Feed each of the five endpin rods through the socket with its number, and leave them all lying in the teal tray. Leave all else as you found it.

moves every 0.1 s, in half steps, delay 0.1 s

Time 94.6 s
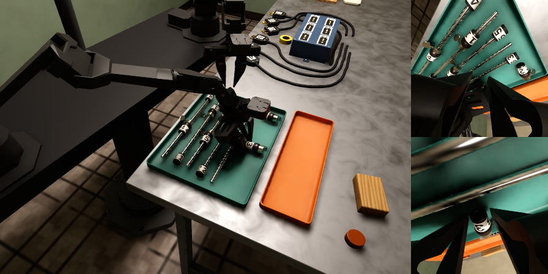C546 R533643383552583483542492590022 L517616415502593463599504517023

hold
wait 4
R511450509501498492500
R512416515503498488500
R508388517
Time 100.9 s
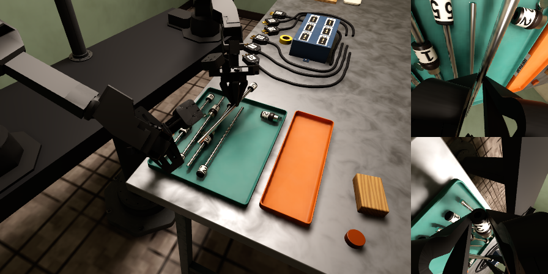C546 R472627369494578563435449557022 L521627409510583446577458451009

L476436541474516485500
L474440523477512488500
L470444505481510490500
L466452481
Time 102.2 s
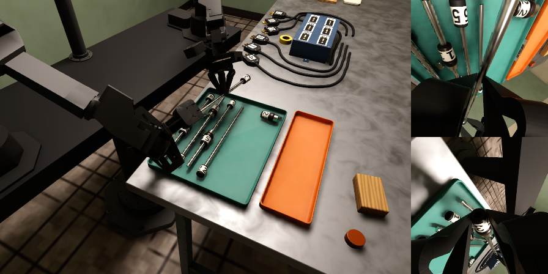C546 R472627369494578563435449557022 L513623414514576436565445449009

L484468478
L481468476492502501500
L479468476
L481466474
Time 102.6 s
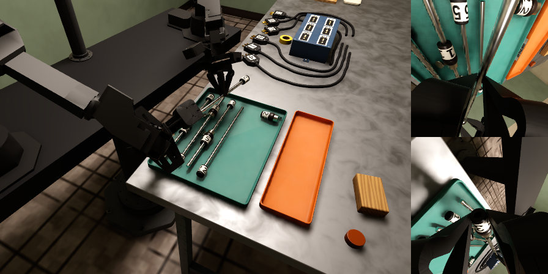C546 R472627369494578563435449557022 L512623413514576436566445449009

L483466476
L486466477
hold
hold
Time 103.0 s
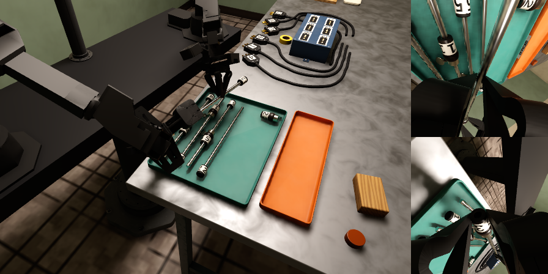C546 R472627369494578563435449557022 L510623411513576436566445448009

L492466483
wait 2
L490466481
L488468479
L486468477
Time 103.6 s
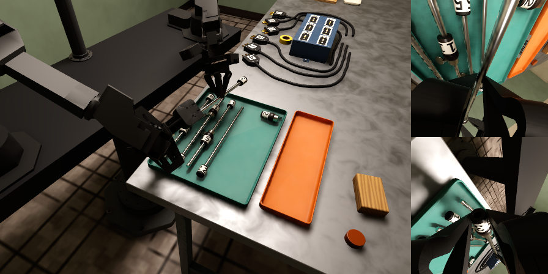C546 R472627369494578563435449557022 L510623411513576436566445448009

L483468476
L481466476
L483466476
L483466476
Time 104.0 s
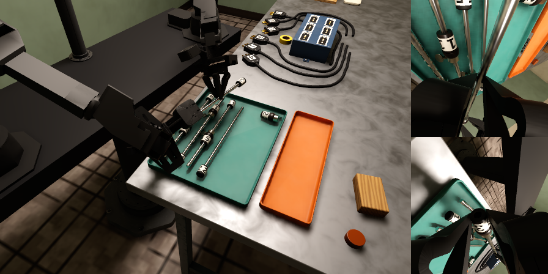C546 R472627369494578563435449557022 L509623410513576436566445448009

L483466476
L483466476
L481466476
L486466477
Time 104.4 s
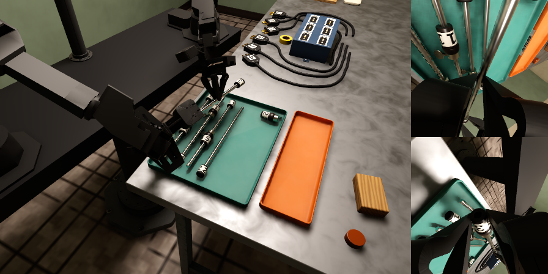C546 R472627369494578563435449557022 L507623408513576436566445448009

hold
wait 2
R513484505 L490466483
R515484509
R520484516 L488466481
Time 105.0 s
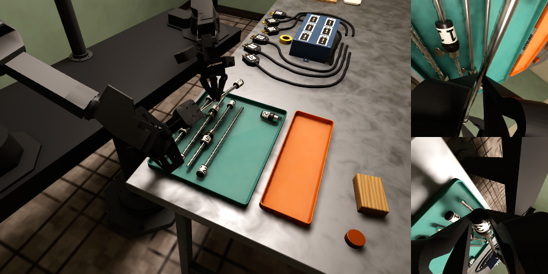C546 R472627369494578563435449557022 L507623408513576436566445448009

R527484525 L486466479
R533484533 L484464478
R540482538 L483464476
R542482540 L481464476
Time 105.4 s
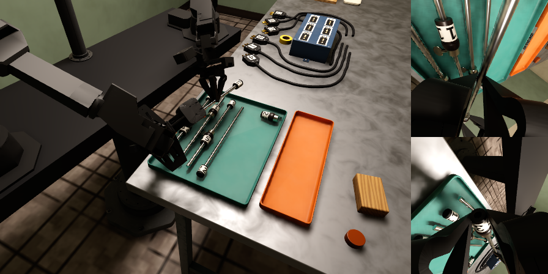C546 R474627371494578563435449557022 L506623407513576436565445448009

R544484542 L481464474
R545482544501500494500 L479464472
R545482546 L477464472
R543480546 L475464472
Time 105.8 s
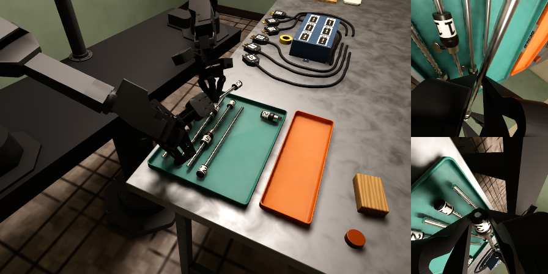C546 R479627376494578562435449557022 L505623405514576436565445448009

R543480546 L477462472
R541480544 L479462474
R540480542 L481462474
R538480542 L481462474
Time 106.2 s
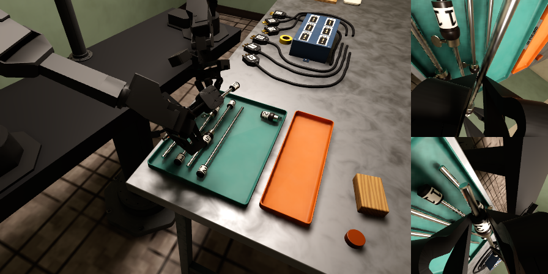C546 R484627383494578563435449557022 L503623403513576436565445448009

R538480542 L481462474
R536480541 L483462474
R532478539 L481462476
R526478534 L484462478
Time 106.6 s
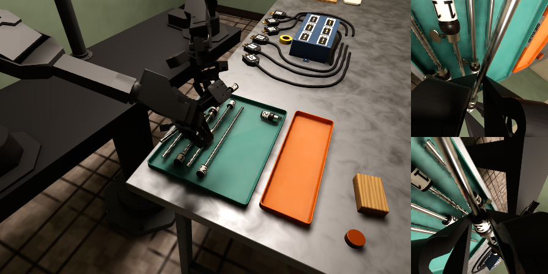C546 R489627388494578562435450557022 L502623402514576437565445448009

R521478526504500496500 L486462479
hold
hold
hold
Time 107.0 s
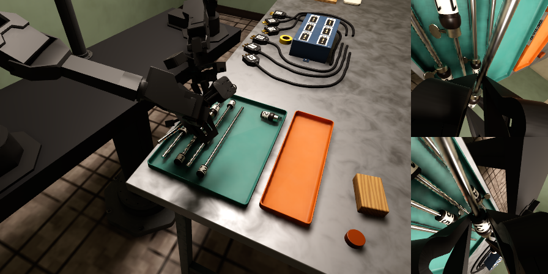C546 R491627390494578563435449557022 L501623401513576436565445448009

R509478509501500494500 L492462485
hold
hold
R509478509501500494513
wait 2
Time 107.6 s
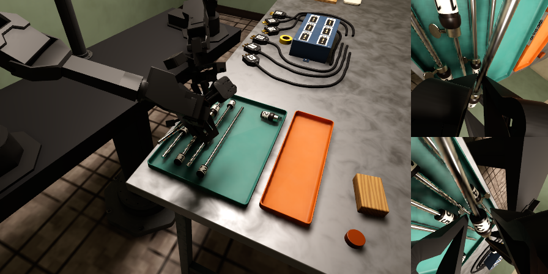C546 R491627391494578563435449557035 L501624401513576436565445448009

hold
R509476505
R510460497501500492500
R513442485499502490500
R513424471
R516408458499504488500 L494462484
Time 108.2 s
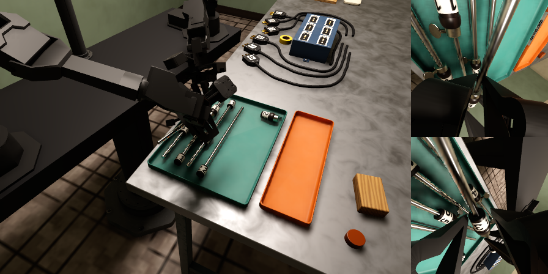C546 R491625390494578563435449557035 L501624401513576436565445448009

R515390454500504482500 L507460485492498505500
R512380461500504478489 L522458484497496508500
R509386473498502478500 L546456481504490516500
R507404485 L572460477508482523500
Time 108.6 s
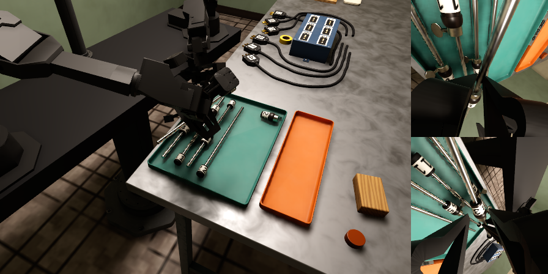C546 R492615384498578563434452558024 L501623401511578439567449447009

R505456493499500492500 L598470474516474535500
R504506498500500504500 L610484473521470544500
R506524497501502506500 L610498473521470548500
R510530497501502506500 L602508474517472549500
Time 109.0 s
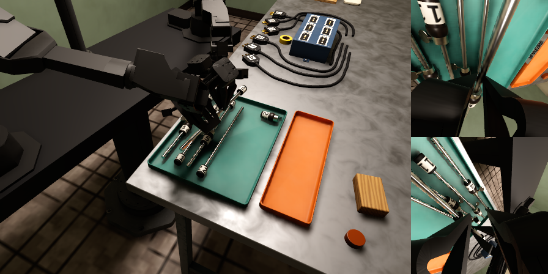C546 R492615383497578562434451557024 L516626398502587451583471452009

L580520480514478539500
L557528484509484531500
L533526487
L514518484497496510500
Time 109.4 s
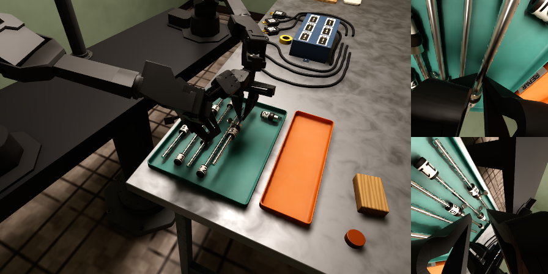C546 R492618383494578563436449557024 L527636398490592461591493460009

L506508483
L506502481
L506494481
L507490485
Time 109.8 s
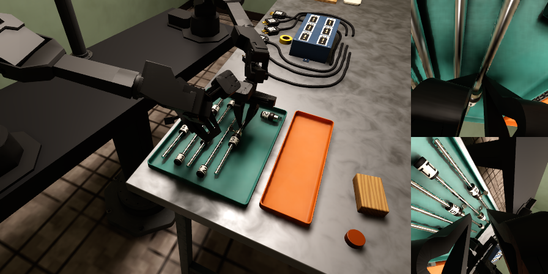C546 R492618383495578563436449557024 L527641397488591461591495460009

hold
L507484491
hold
hold
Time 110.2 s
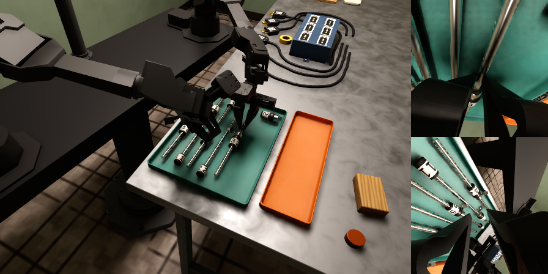C546 R492618383495578563436449557024 L527642397488591460592494460009

L507484493496498500513
hold
hold
hold
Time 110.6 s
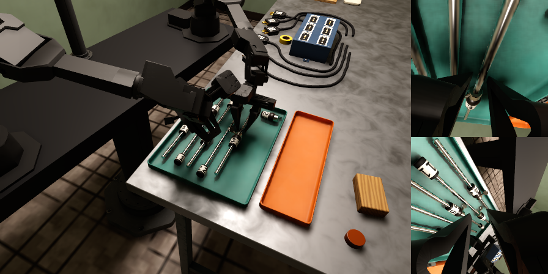C546 R492618383495578563436449557024 L527643397488591461592495460022

L507462493494498499500
L510442495492498499500
R514486501499498492500 L512420503490498499500
R522492504494492484500 L515400511490496499500
R542504502485484473500 L522386516490488501500
R564518501476474460500 L528386517494480503500
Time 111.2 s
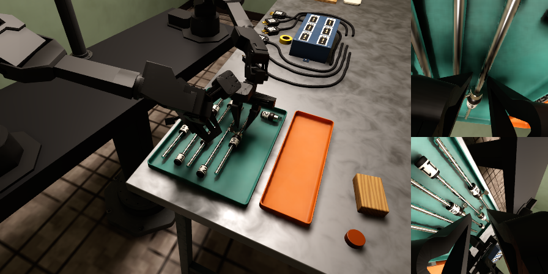C546 R492619383495578562435450557024 L527640398488591461592495460022

R582530500467466451500 L534394519497464508516
R592540499461460448500 L542398516499448512500
R588540499463464452500 L548404519502430516500
R575536504470470461500 L555410525506414519500
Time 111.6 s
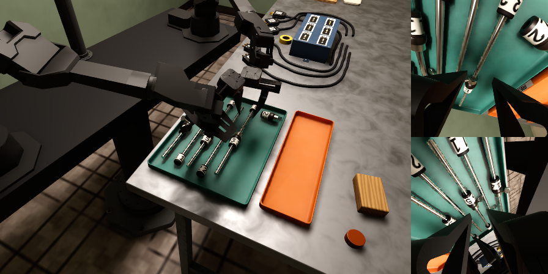C546 R502626382503587549418474551024 L531631402490592461597500475038

R553528509479480472500 L559426528508404521500
R531518511488488483500 L561450530512396523500
R517506510 L563464530514396521500
R511494507 L561468530514396517500
